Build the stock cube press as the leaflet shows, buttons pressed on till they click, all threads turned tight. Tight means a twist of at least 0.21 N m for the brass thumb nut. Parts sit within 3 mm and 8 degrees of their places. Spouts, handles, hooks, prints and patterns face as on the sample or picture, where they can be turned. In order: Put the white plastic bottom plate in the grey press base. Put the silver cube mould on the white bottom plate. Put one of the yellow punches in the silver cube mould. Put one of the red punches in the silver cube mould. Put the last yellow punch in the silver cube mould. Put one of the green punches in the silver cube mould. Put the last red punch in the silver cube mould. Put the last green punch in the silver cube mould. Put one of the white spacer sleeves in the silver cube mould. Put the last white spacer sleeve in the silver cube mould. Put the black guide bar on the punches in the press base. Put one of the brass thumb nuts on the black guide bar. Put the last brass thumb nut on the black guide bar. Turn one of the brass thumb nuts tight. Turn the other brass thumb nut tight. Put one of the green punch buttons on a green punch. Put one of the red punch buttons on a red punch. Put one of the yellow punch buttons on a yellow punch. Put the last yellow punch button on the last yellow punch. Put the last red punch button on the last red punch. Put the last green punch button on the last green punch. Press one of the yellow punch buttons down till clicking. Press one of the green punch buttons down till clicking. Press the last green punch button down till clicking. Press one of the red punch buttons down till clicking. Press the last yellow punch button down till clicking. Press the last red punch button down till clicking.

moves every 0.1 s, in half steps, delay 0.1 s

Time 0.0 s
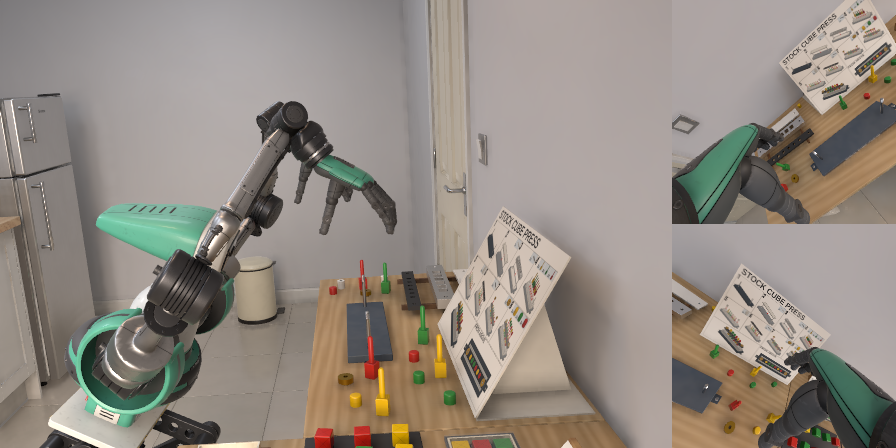C512 R507563533500600500600500491096t515488623i521606624m504606625r487607622l472604602e438575496 L490565630500600499400500508096t515512623i521394624m504394625r487393622l472396602e445579686

hold
B502500501
B508500504
R500500500 L500500500 B516499508
B524499511
B529498513
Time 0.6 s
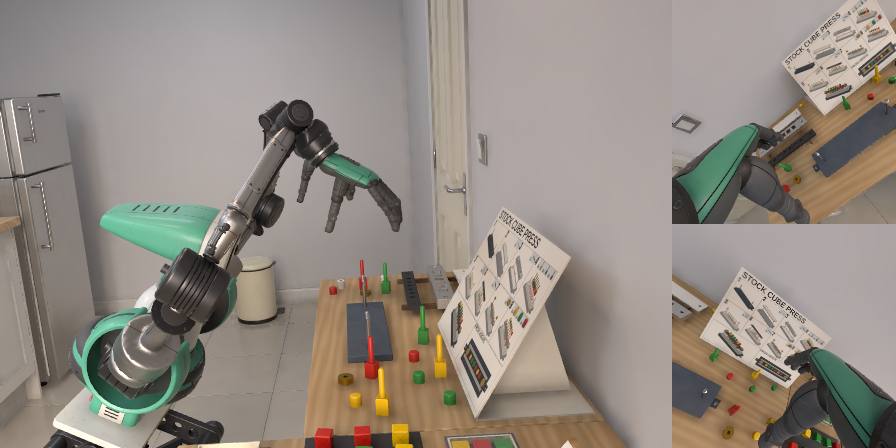C512 R513563535500600500600500493096t515488623i521606624m504606625r487607622l472604602e445575496 L494565632501600499400501506096t515512623i521394624m504394625r487393622l472396602e449579687

B531498514
B531498515
B529499514
B524499512
B517499509
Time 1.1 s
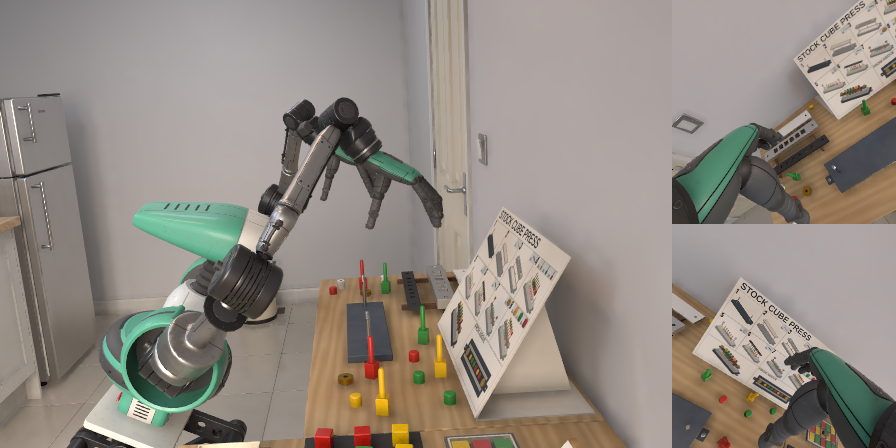C512 R532564540500600500600500498096t515488623i521606624m504606625r487607622l472604602e464575498 L507565636500600500400500501096t515512623i521394624m504394625r487393622l472396602e459579689

B509500505
hold
hold
hold
hold
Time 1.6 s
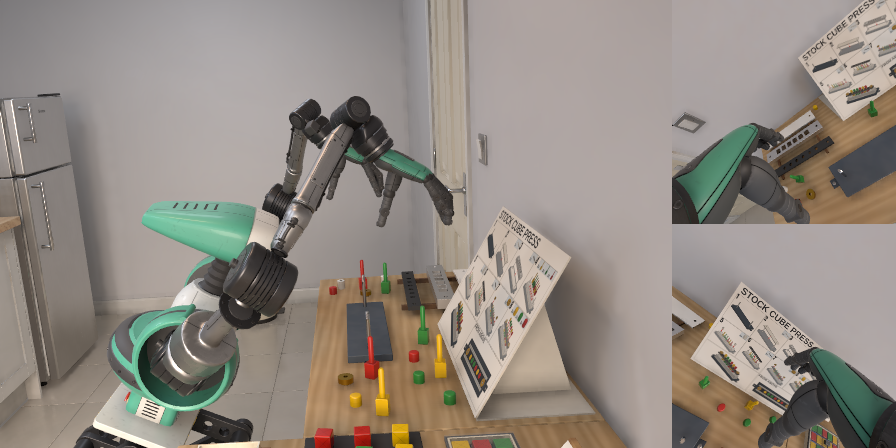C512 R533563541500600500600500498096t515488623i521606624m504606625r487607622l472604602e467575499 L508565637501600499400501500096t515512623i521394624m504394625r487393622l472396602e460579690

hold
hold
hold
hold
hold
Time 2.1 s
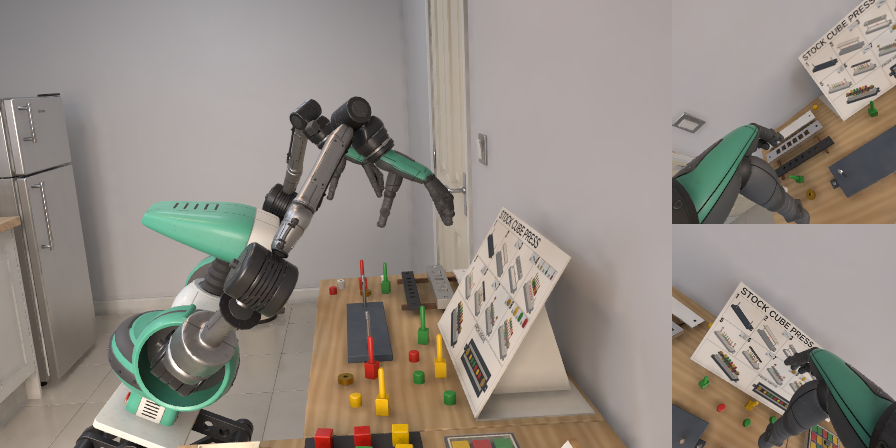C512 R534564541500600500600500498096t515488623i521606624m504606625r487607622l472604602e467575499 L509565637500600500400500500096t515512623i521394624m504394625r487393622l472396602e460579690

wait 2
R500500502
R501500508504498498500
R503502516508496499500
R506504523514492497500e499504492
R508506531518490497500e497504490
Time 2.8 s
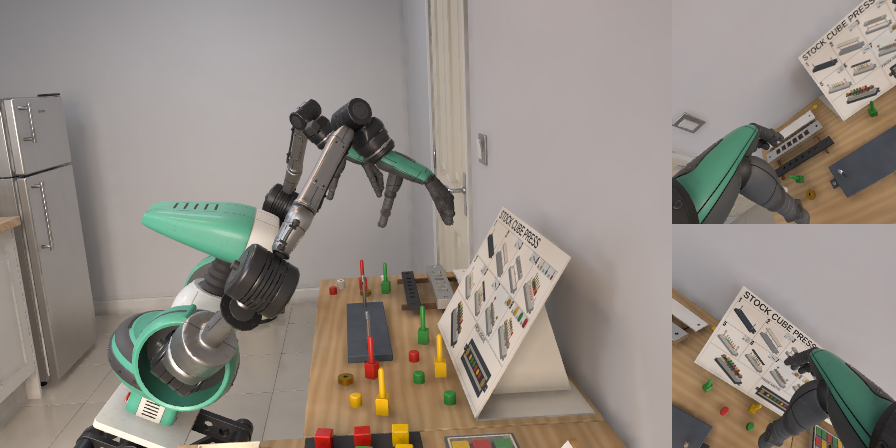C512 R535564544501600506600499501096t515488623i521606624m504606625r487607622l472604602e468576499 L509565637500600500400500500096t515512623i521394624m504394625r487393622l472396602e460579690

R507504541522488496500e497506488
R504504548528488496500e499510486
R501504556534486497500e497512482
R499502564540486499500e497514482
R496498568548486502500e498514480
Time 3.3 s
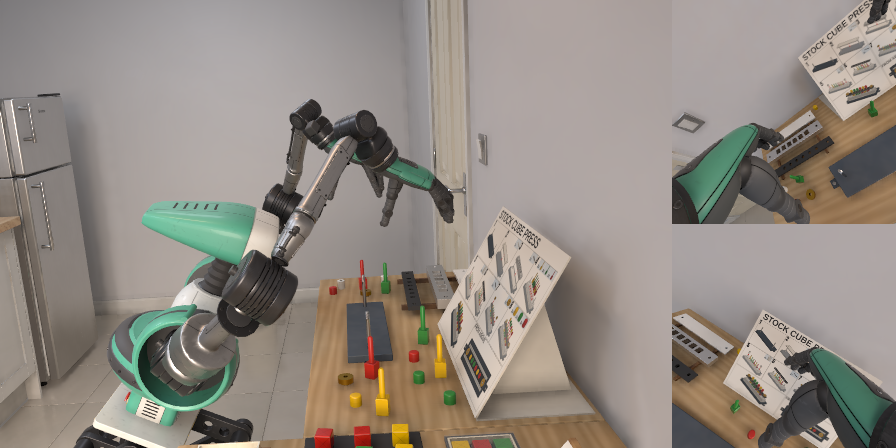C512 R536565558501595531599495512096t515488623i521606624m504606625r487607622l472604602e467578495 L509565637500600499400500500096t515512623i521394624m504394625r487393622l472396602e460579690

R490494573554484506500e498518478
R484484573559484509500e496518476
R478476572565486513500e496520476
R476466566573490520500e494522473
R475458556578492526500e494522473
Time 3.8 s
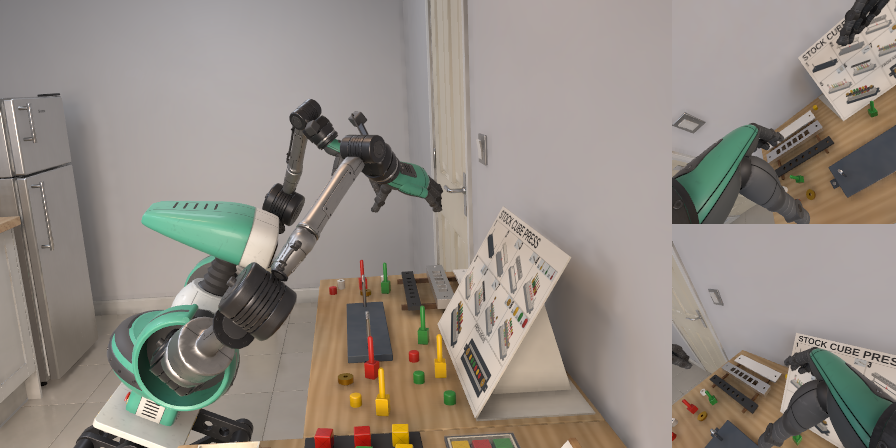C512 R532560578487566574598495521096t515488623i521606624m504606625r487607622l472604602e466582489 L509565637500600499400500500096t515512623i521394624m504394625r487393622l472396602e460579690

R478448542582494533500e492524471
R486438527587496541500e492526471
R497434508590500548500e490526471
R511436487592504554500e488528471
R527440464593508562500e486528471
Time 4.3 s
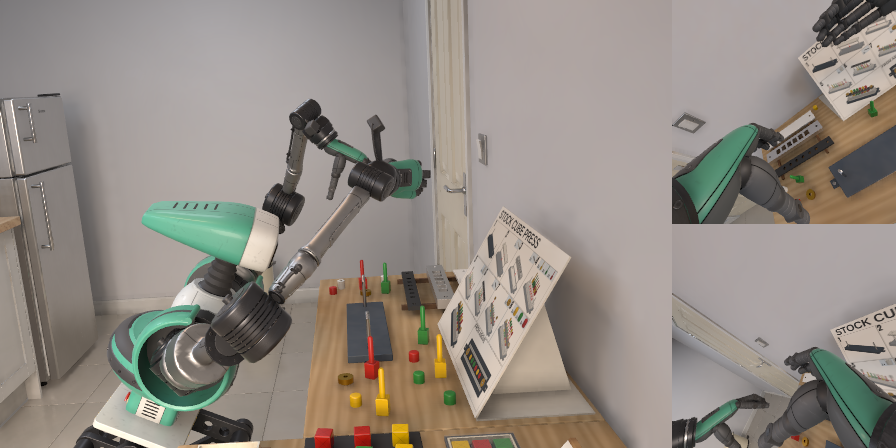C512 R529542585476490597596513525096t515488623i521606624m504606625r487607622l472604602e464588482 L509565637500600499400500500096t515512623i521394624m504394625r487393622l472396602e460579690

R540444447595510568500e490526475
R547448436597510570500e492524479
R546452430598508572500
R542458427600504572500
R534466427601502570500
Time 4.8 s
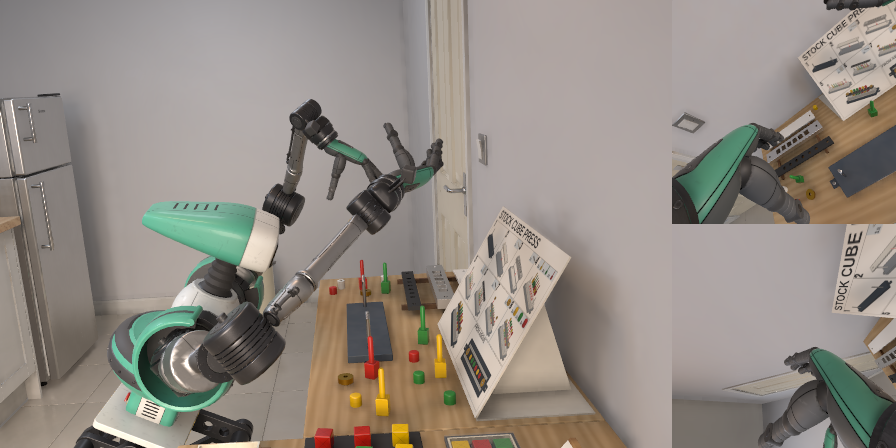C512 R541526567513416553580541544096t515488623i521606624m504606625r487607622l472604602e462593478 L509565637500600500400500500096t515512623i521394624m504394625r487393622l472396602e460579689

R528484426603500569500
R524504426603500565500e504504500
R520528429603500563500e502498502
R511548435601502560500e502498502
R501566440600506556500e502498502
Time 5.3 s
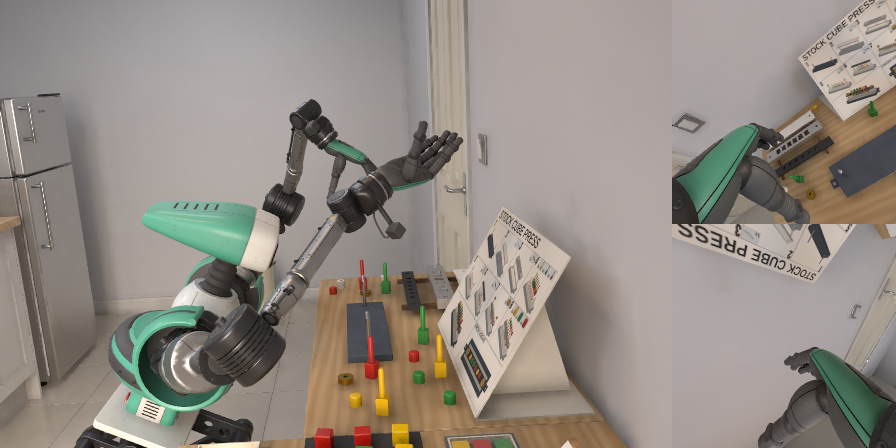C512 R549529546563426475559524577096t515488623i521606624m504606625r487607622l472604602e462593478 L509565637500600500400500500096t515512623i521394624m504394625r487393622l472396602e460579690

R495582443596510554500e502502500
R487592443598514554500
R479598440602518557500e496498498
R471596439606522555500e488490497
R462586445604524553500e483492493
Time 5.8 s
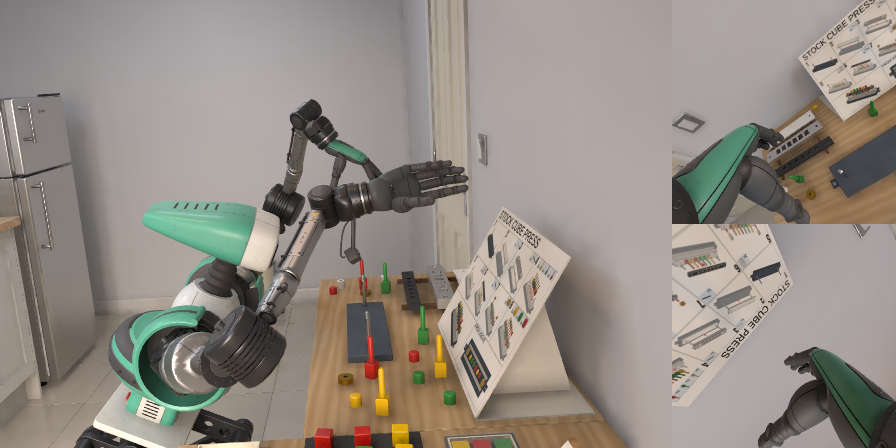C512 R546556529574506433567484573096t515488623i521606624m504606625r487607622l472604602e461593477 L509565637500600500400500500096t515512623i521394624m504394625r487393622l472396602e460579690

R458576454598524550500e485496493
R455564466590526548500e485494493
R450552478581526543500e485494493
R443542485573526540500e483494493
R441534491565526537500e483496493
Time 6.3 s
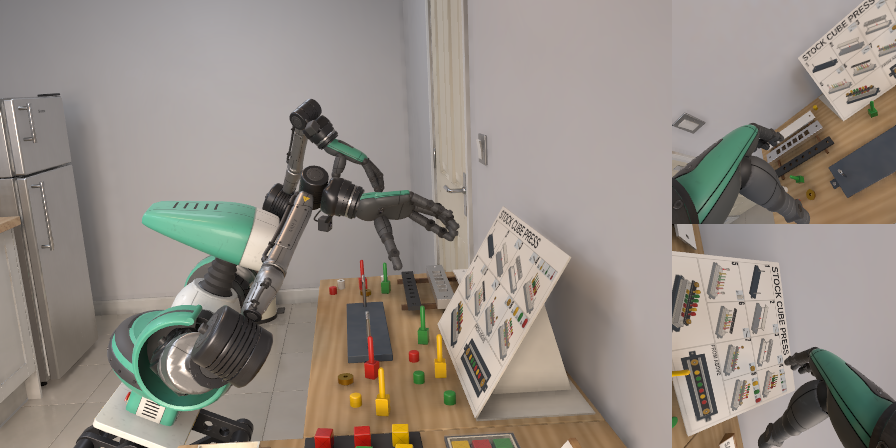C512 R532575522544577454588471537096t515488623i521606624m504606625r487607622l472604602e457593475 L509565637500600500400500500096t515512623i521394624m504394625r487393622l472396602e460579690

R442526495557526537500e486496495
R446518498549524534500e490498495
R448512500542520530500e490498495
R452508500534518527500e490498495
R458506501528516522500
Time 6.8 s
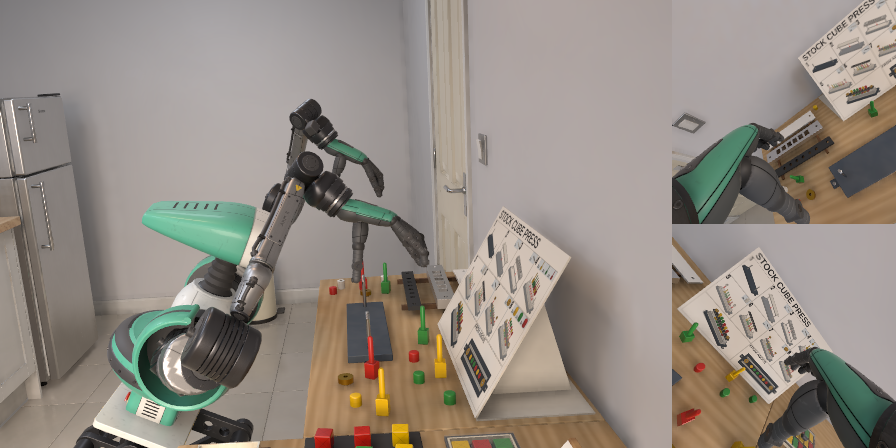C512 R517581523513598486599488509096t515488623i521606624m504606625r487607622l472604602e453592473 L509565637500600500400500500096t515512623i521394624m504394625r487393622l472396602e460579690

R466502501522514520500
R472500502517510515500
R478500500511506511500
R486500501507504507500
R494498500
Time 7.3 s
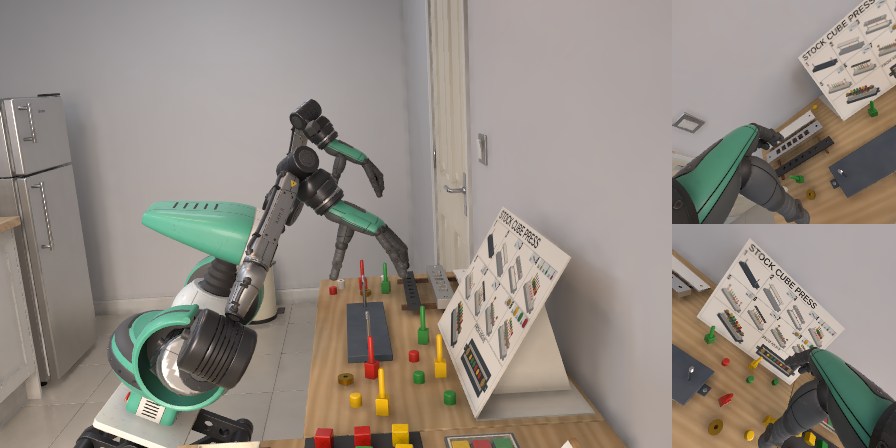C512 R510582523501600500600499500096t515488623i521606624m504606625r487607622l472604602e453592473 L509565637500600500400500500096t515512623i521394624m504394625r487393622l472396602e460579690

hold
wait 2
E496507
E489518
E485526
E487522
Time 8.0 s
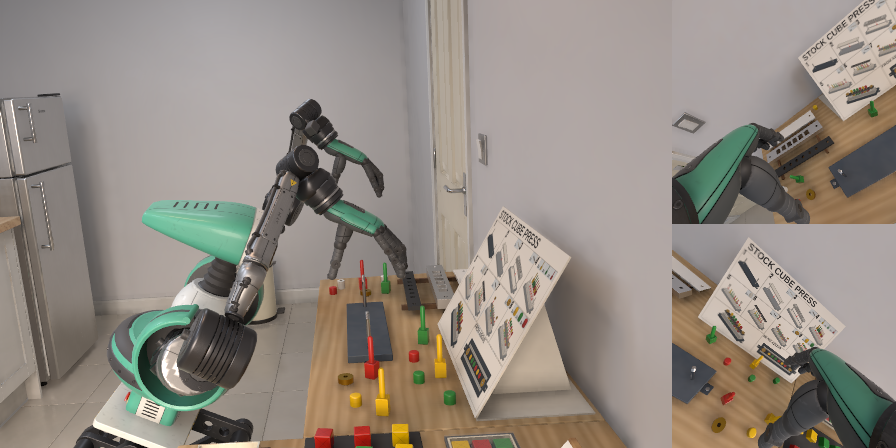C512 R510581524500600500600500500096t515488623i521606624m504606625r487607622l472604602e453592473 L509565637500600500400500500096t515512623i521394624m504394625r487393622l472396602e460579690

hold
hold
R498500500
hold
hold
hold
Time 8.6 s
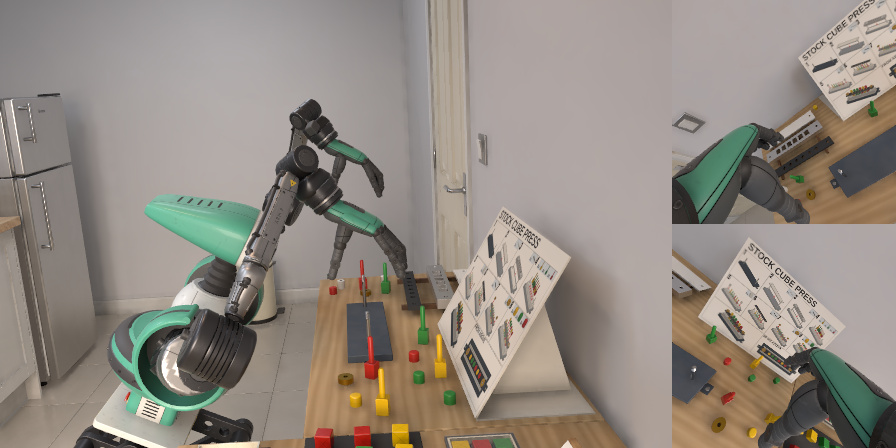C512 R510581524500600500600500500096t515488623i521606624m504606625r487607622l472604602e453592473 L509565637500600500400500500096t515512623i521394624m504394625r487393622l472396602e460579690

hold
Lr500502500
Li501500500m501500500r500520501l501508504
Li502500500r501551487l503537506
Li502500500m502500500r502562457l507561486
Lr502541448l506552460
Lr502514463l504526456
Lr501501487l500503475
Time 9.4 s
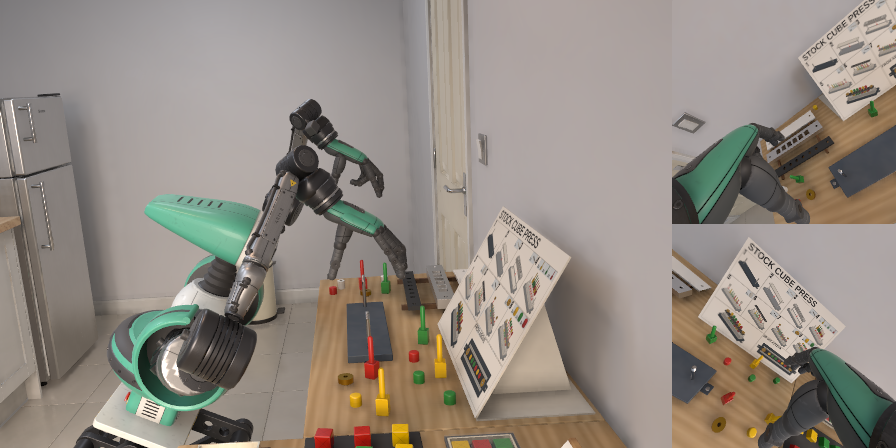C512 R510581524500600500600500500096t515488623i521606624m504606625r487607622l472604602e453592473 L509565637500600500400500500096t515512623i523394624m506394625r490460575l479461578e460579690

Ll501500492
Lr500499496l501500495
Rr500499500 Ll500500496
Ri501500500m501500500r500480501l501492504 Lr500500498
Ri502500500r501448487l503463506
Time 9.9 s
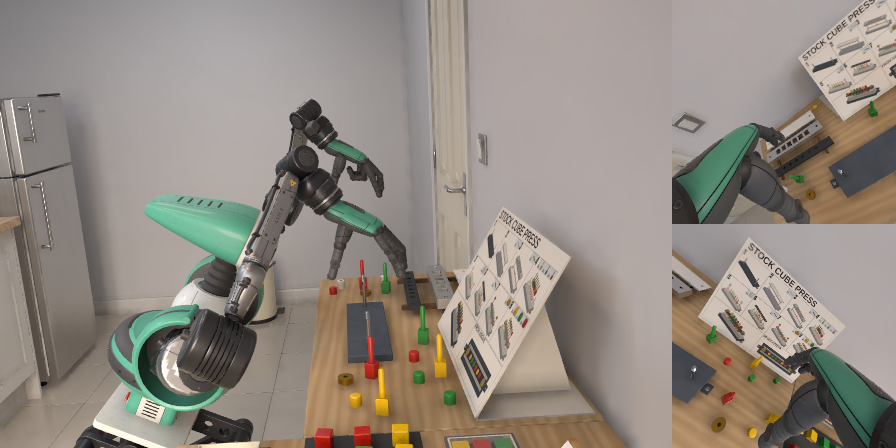C512 R510581524500600500600500500096t515488623i521606624m504606625r488605622l472604602e453592473 L509565637500600500400500500096t515512623i523394624m506394625r490460566l479461560e460579690

Ri502500500m502500500r502438457l507439486
Rr502459447l506448460
Rl504474456
Rr501499488l500497475
Rr500500498l501500492
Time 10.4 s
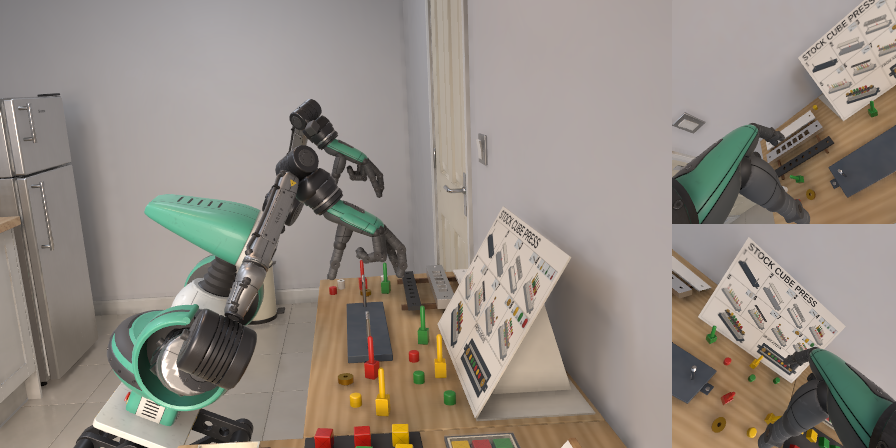C512 R510581524500600500600500500096t515488623i523606624m506606625r490540570l479538567e453592473 L509565637500600500400500500096t515512623i523394624m506394625r490460567l479461560e460579690

R500500500r500500498l501500498 L500500500
R500502500l500500498e494496498 L500502500
Rr500500498l500500498e490490496 Le496496506
R500500500r500500498l500500498e484484494 Le492488512
R500502500l500500498e482480489 L500500500e488482516
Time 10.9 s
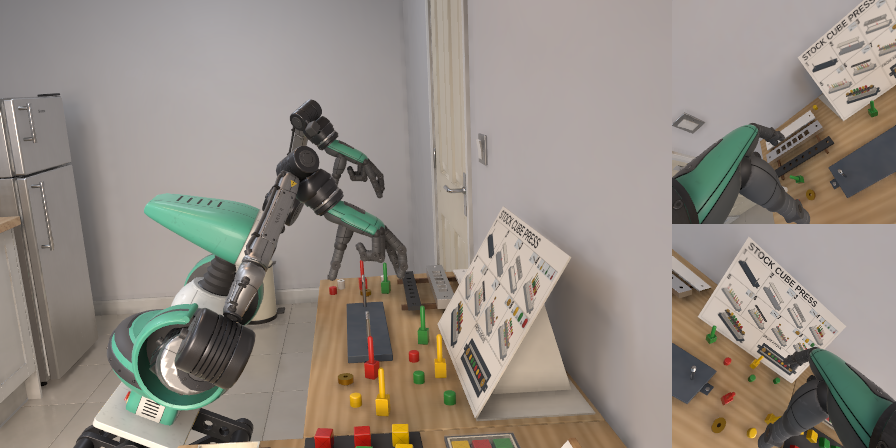C512 R510582524500600500600500500096t515488623i523606624m506606625r490540567l479539562e451591472 L509565637500600500400500500096t515512623i523394624m506394625r490460567l479461560e459578691

Re476476487 L500502500e481478519
Re474472487 Le479476521
Re472470487 Le479474521
Re470466489 Le477470519
Re470466489 L498502500e477470519
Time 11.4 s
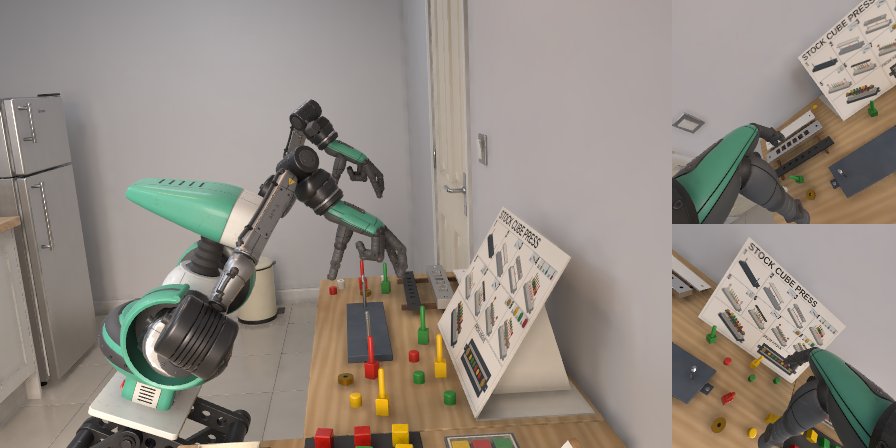C512 R510582524500600500600500500096t515488623i523606624m506606625r490540566l478539560e444583469 L509565637501600500400501500096t515512623i523394624m506394625r490460567l479461560e454571696

Re472466491 Le477470517
R500498500500500500500e474466491 L500498500e478470515
Re478472493 L500500502e482476511
R498498500e484478495 Le486480510
Re488486496 L500498500
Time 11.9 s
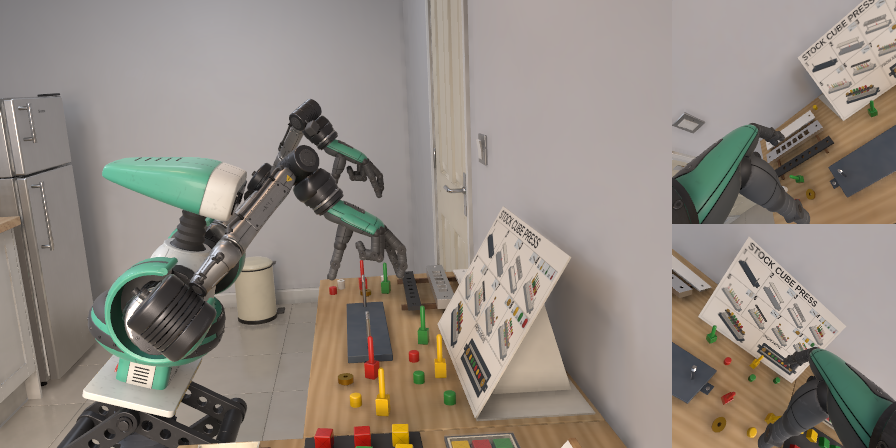C512 R510582524500600500600500500096t515488623i523606624m506606625r490540566l478539560e438576467 L509565637501600500400501500096t515512623i523394624m506394625r490460567l479461560e449564699

R500496500 L498496500
hold
L500498500
hold
hold
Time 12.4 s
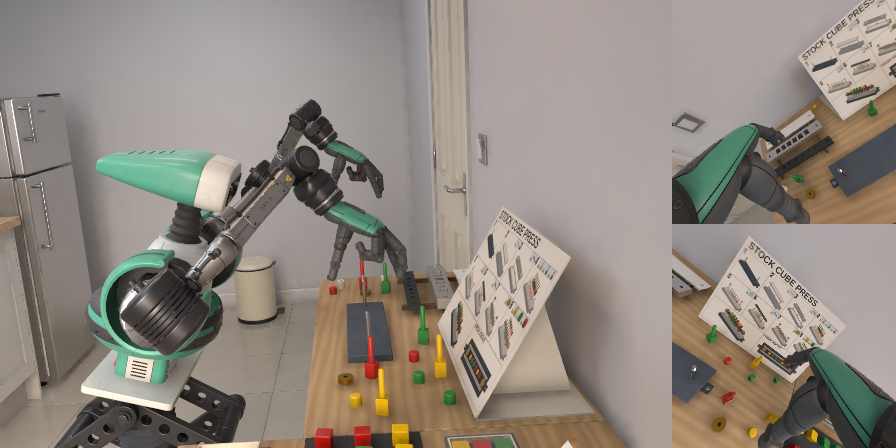C512 R510582524500600500600500500096t515488623i523606624m506606625r490540566l478539560e438575467 L509565637500600500400500500096t515512623i523394624m506394625r490460567l479461560e449563699

hold
E500503
E500520
E501546
E501569
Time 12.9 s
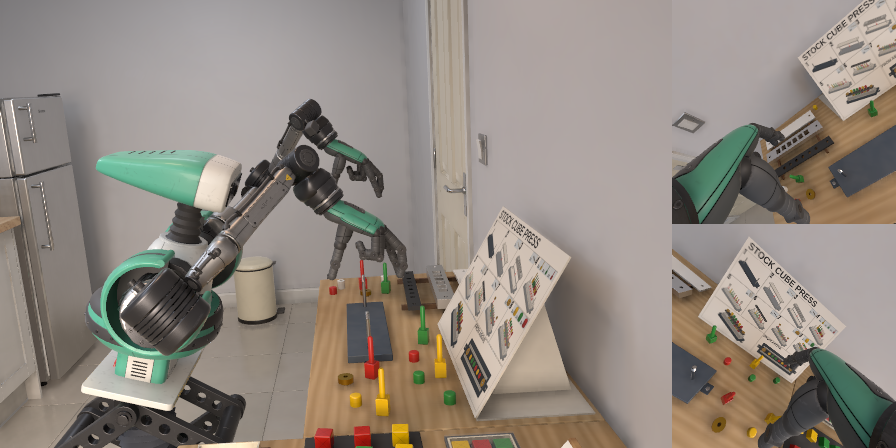C512 R510582524500600500600500500096t515488623i523606624m506606625r490540566l478539560e438575467 L509565637500600500400500500096t515512623i523394624m506394625r490460567l479461560e449563699

E501573
E501554
hold
hold
hold
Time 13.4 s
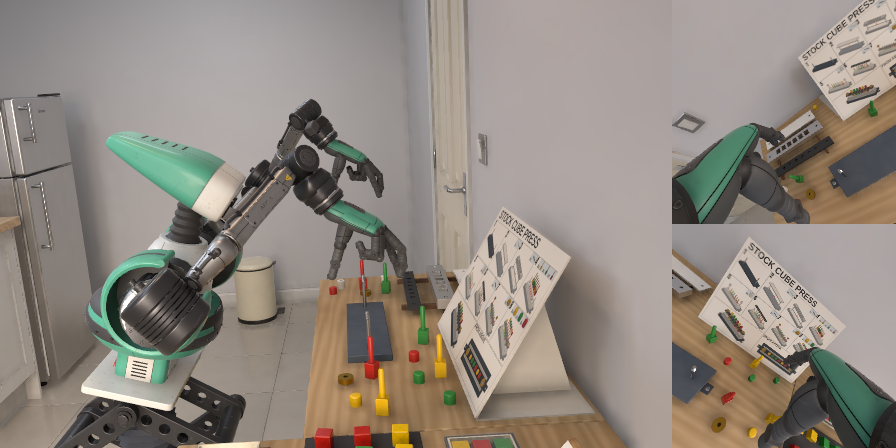C512 R510582524500600500600500500096t515488623i523606624m506606625r490540566l478539560e438575467 L509565637500600500400500500096t515512623i523394624m506394625r490460567l479461560e449563699

hold
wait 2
R514512505t500502501i500495501m500498500 L516512503t500498501i500505501m500502500
R532526509500498500500t500507501i500489501m500492500 L534528507t500493501i500511501m500508500
R558548514500496500500t500511501i501486501m500488500 L562550512t500489501i501514501m500512500e510518504
R575564519500494500500t500513501i501488500m500488500 L579562515500502500500t500487501i501512500m500512500e514520503
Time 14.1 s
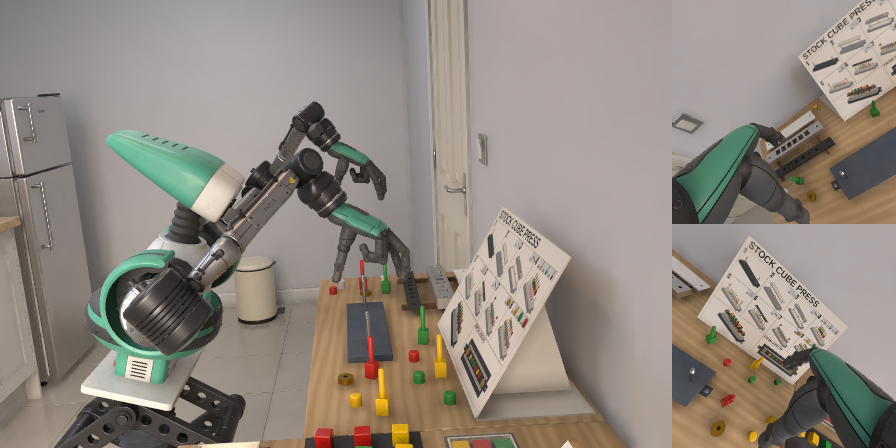C512 R514585525500600500600500500091t515493624i523597626m506601625r490540566l478539560e440575468 L513569638500600500400500500091t515507624i523403626m506399625r490460567l479461560e450566700

R583572521500494498500t500512500i500489500m500488500 L589570517t500488500i500504500m500512500e518522499
R585574521500494498500t500512500i500489500m500488500 L591574517t500495500i500504500m500505500
R585572521502494498500t500512500i500488500m500488500 L591574517t500495500i500504500m500505500
R579566521t500512500i500488500m500488500e541506524 L591570515498502498500t500494500i500503500r500500499
R557556516500498498500t500511500i500495500m500488500 L589570517t501479499i499508500m500510499r500500497l500499498
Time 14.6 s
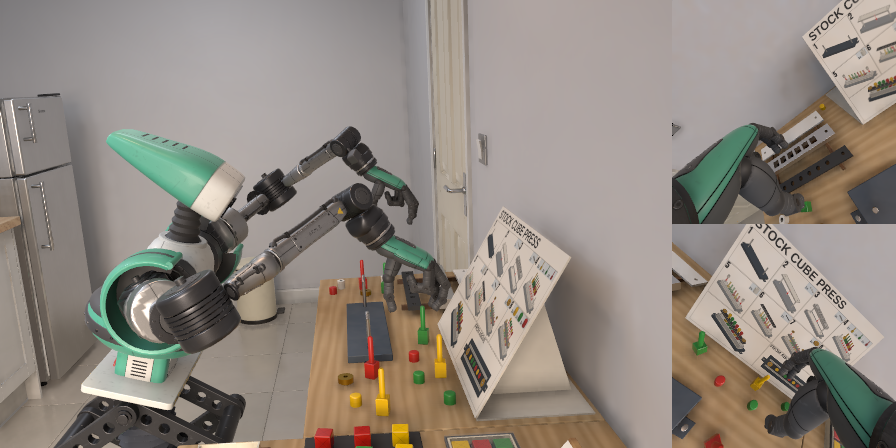C512 R535603530500600500600500506053t515512625i524578626m506581625r490540566l478539560e451578473 L536587642500600500400500501066t515494625i524414626m506412625r490460567l479461560e456572698

R534538509500498498500t500509500i500494500m500495500 L589570517500502498500t500498500i500501500m500502500r500500499l501500500
R514524503t500502500m500495500 L589572517t499505500i500499500m500499500r500500501
R506512500t500503500i500497500 L591572515l500500501
Rt500508499i499495499m500494499r500501499l501500499 L591572515t500504500e539520465
Rt500502500i500500499m500499500r500501500 L589572517500502498500e539520461
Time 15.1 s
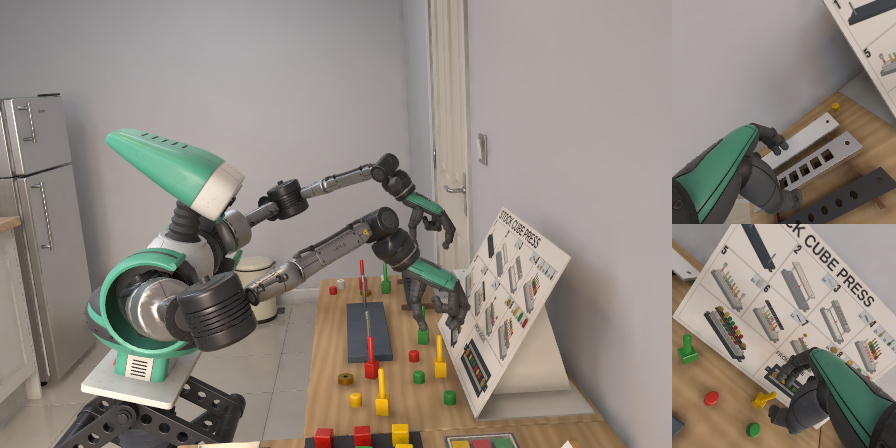C512 R542611532500600500600500507034t515522625i524570626m506571625r490540566l478539560e454579475 L559605646500600500400500503061t515491625i524415626m506415625r490460566l479461560e466578691

Ri500501500 L589570517e540524455
L585568515
Rt500499500 L564554510
L540540508500500496500
L518522503
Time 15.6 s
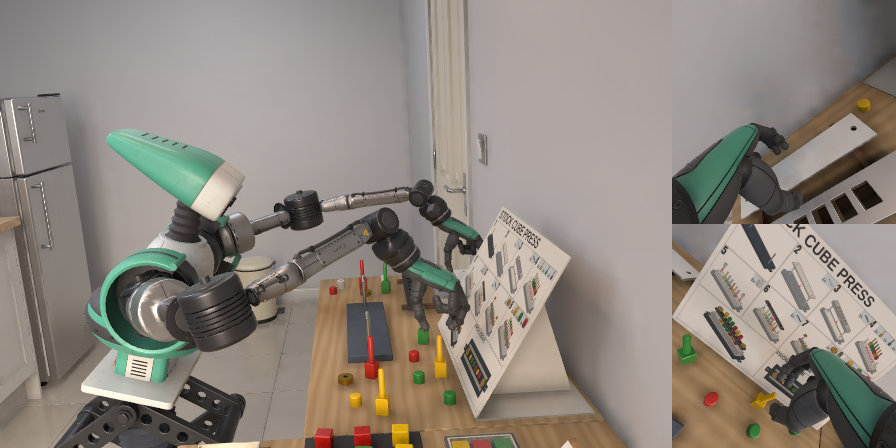C512 R542611532500600500600500507032t515523624i524570625m506570625r490540566l479539559e454579475 L578622650499600500400499504062t515491625i524415626m506415625r490460566l478461560e475584680

L506512500
hold
L500500500
hold
hold
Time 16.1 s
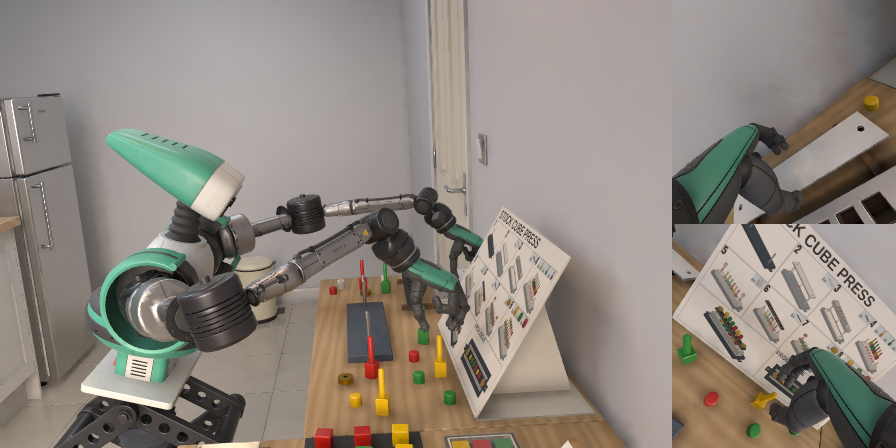C512 R542611532500600501600500507032t515523624i524570625m506570625r490540566l479539559e454579475 L580624650501600500400501504062t515491625i524415626m506415625r490460566l478461560e476585680

hold
hold
hold
L498496500
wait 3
L500508500
L500516502
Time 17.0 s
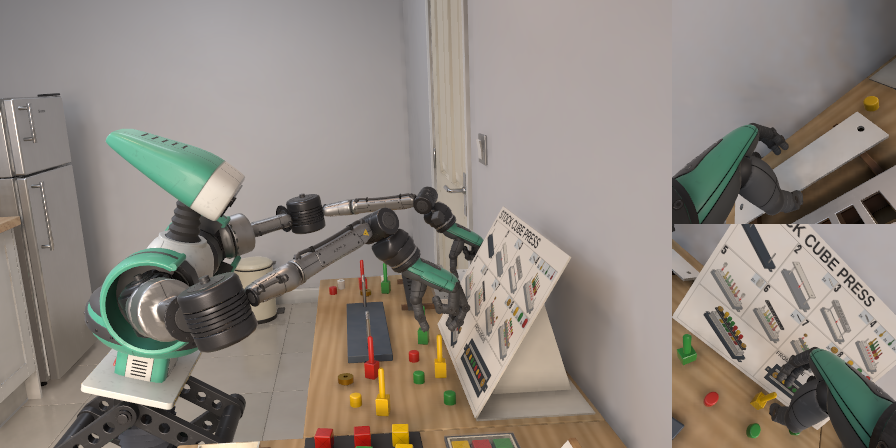C512 R542611532500600501600500507032t515523624i524570625m506570625r490540566l479539559e454579475 L580624650501600500400501504062t515491625i524415626m506415625r490460566l478461560e476585680

L500526502500500502500
L500528502
L498524502
L498514502
L500506500
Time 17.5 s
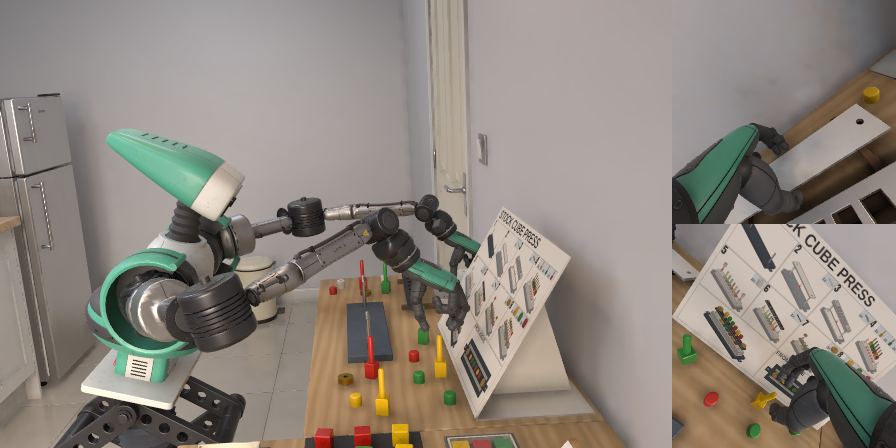C512 R542611532500600501600500507032t515523624i524570625m506570625r490540566l479539559e454579475 L580630651500600500400500504062t515491625i524415626m506415625r490460566l478461560e476587681

hold
hold
hold
Lt500495500i500504500m500505500
L500500500500498500500
Li500504500m500505500
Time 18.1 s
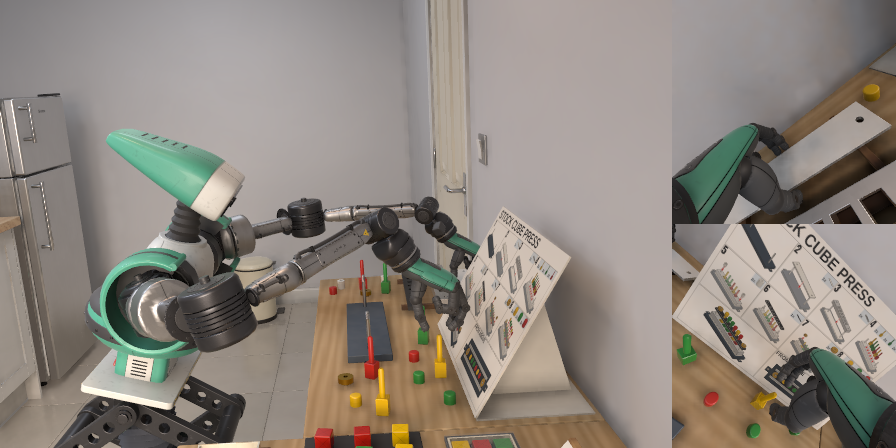C512 R542611532500600501600500507032t515523624i524570625m506570625r490540566l479539559e454579475 L580631651500600500400500503055t515488625i524418626m506418625r490460566l478461560e476587680

L500500500500500500500t500496500i500505500m500505500
L498500500500502500500t500496500i500505500m500505500
Lt500501500i500505500m500499500
Lt500490499i500504499m500504499r500500499l500500499
L500498500t501478497i499508499m500509498r500500497l501500497
L500490500t502469493i499513497m500514496
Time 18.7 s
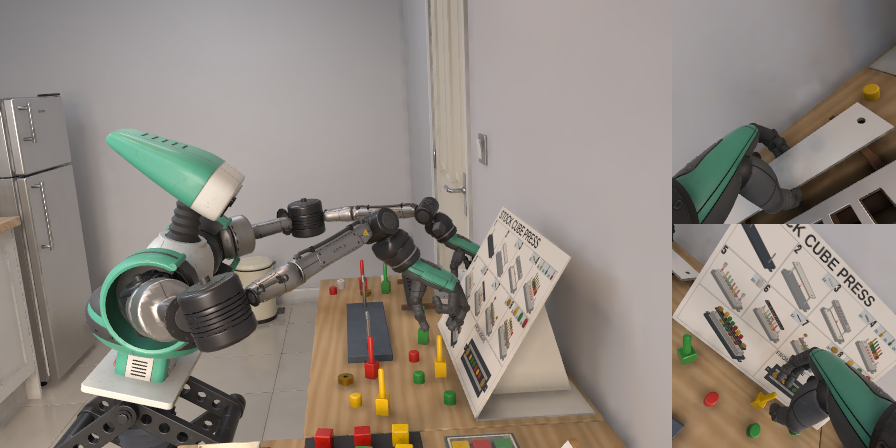C512 R542611532500600501600500507032t515523624i524570625m506570625r490540566l479539559e454579475 L580631651500600500400500504050t515487625i524422625m506421625r490460566l478461559e476587680

L498476500r500500497l501500497
L494448496t502470493i499516497m500515496r500500497l501500497
L486426491t502471493m499516496r500500497e494464502
L461430476r500500497l500500498
L433450461500498500500r500500497l500500498
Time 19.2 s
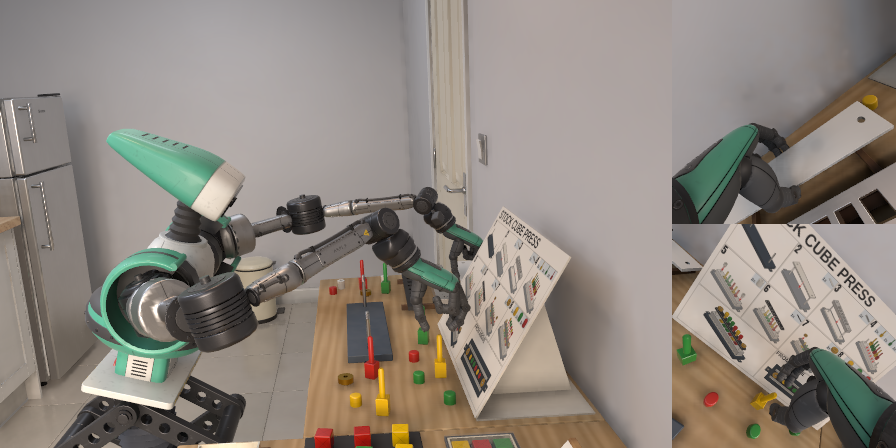C512 R542611532500600500600500507032t515523624i524570625m506570625r490540566l479539559e454579475 L578620650500600500400500504048t515485625i524422625m506422625r491460561l479461555e474582682

L412468449
L402476442m500515496r500499498l500499498
L398482438
L398484438500498502500e471482527
L400482440r499499499l500499499e475482521
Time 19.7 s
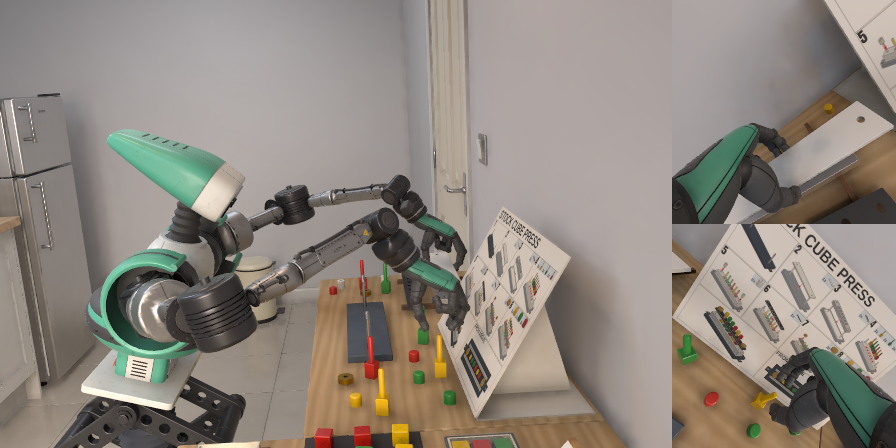C512 R542611532500600501600500507032t515523624i524570625m506570625r490540566l479539559e454579475 L556613636501600500400501503048t515485625i524422625m506422625r491460558l479460552e466578692

L400480438e481480513
L402482436
L407478430t503470493r500498499l500499499
L415478423500498502500
L423474413e519466465
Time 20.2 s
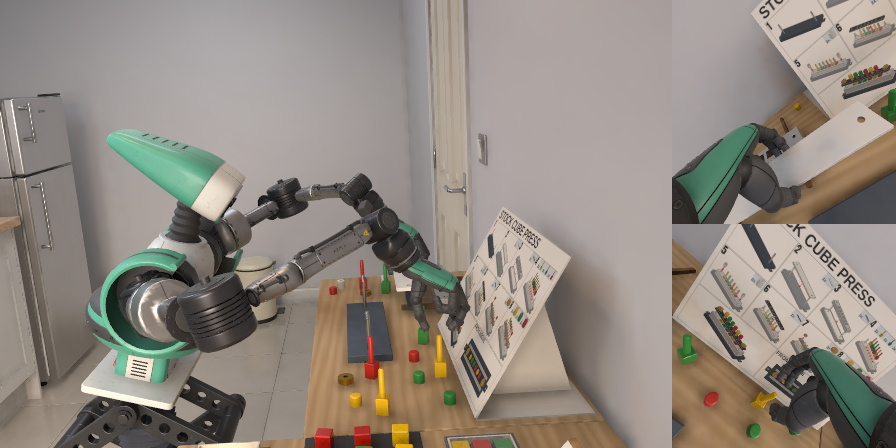C512 R542611532500600500600500507032t515523624i524570625m506570625r490540566l479539559e454579475 L532609619501600500400501502048t515485625i524422625m506422625r490458556l478458551e464574692

L427474407
L429474407
L435484415
L445492428
L464508455500498500500
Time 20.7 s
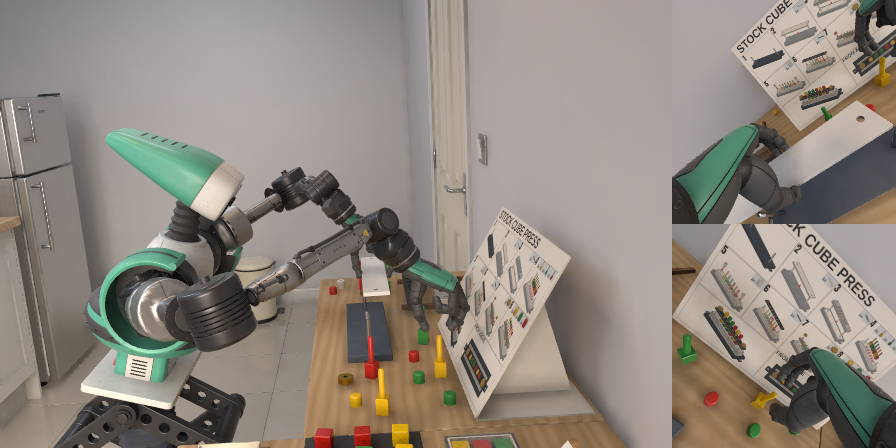C512 R542611532500600501600500507032t515523624i524570625m506570625r490540566l479539559e454579475 L514603597501600500400501501048t516485625i524422625m506422625r490457556l478458551e470566679

L481518477e507494486
L494518494
L500510500
hold
hold
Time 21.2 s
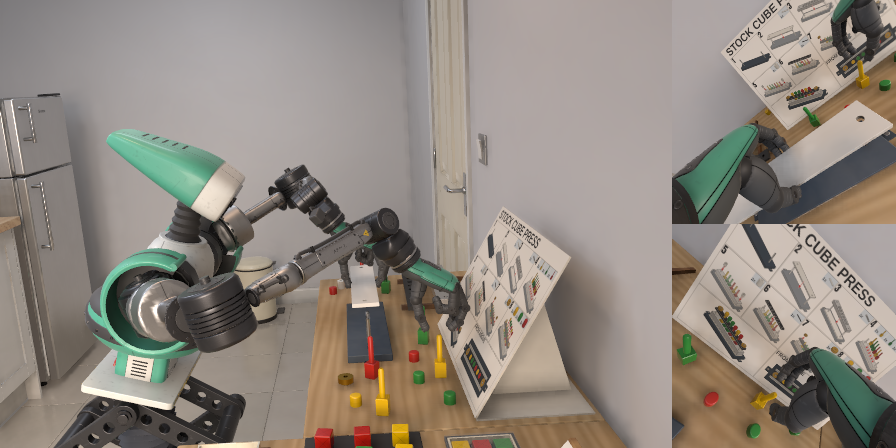C512 R542611532500600500600500507032t515523624i524570625m506570625r490540566l479539559e454579475 L511607592501600500400501500048t516485625i524422625m506422625r490457556l478458551e471565677

hold
L500500500
L502504500
L502508500
L504510500502500500500
L504510500
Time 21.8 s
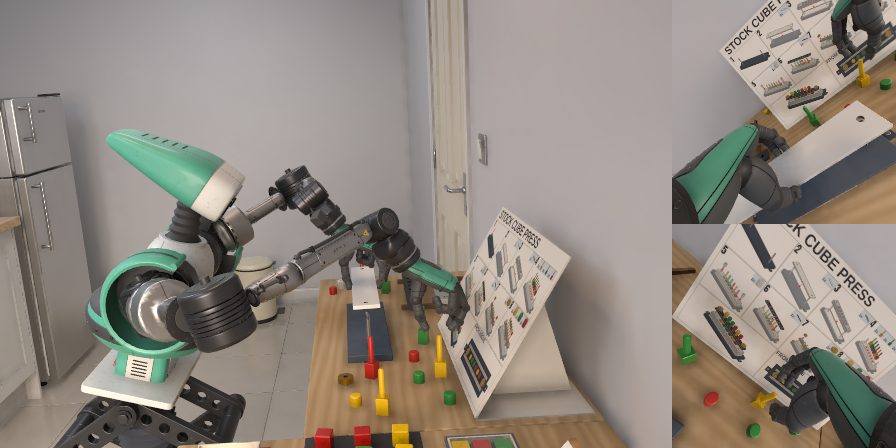C512 R542611532500600501600500507032t515523624i524570625m506570625r490540566l479539559e454579475 L511608592501600500400501500048t516485625i524422625m506422625r490457556l478458551e472566677

L502508500
L500508500
L498506500
L498506500
L500506500
